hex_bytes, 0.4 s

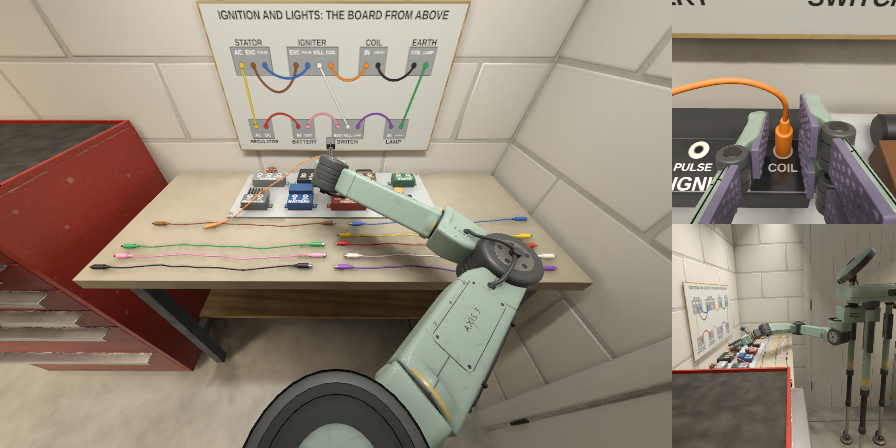R -13 366 664, 0 43 90, 100 0 0, 21. Base. Head 0 43. Camera 435, 0 68 73, 100 0 0

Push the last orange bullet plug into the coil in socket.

8627E06637F27E6825D3C800800800800800
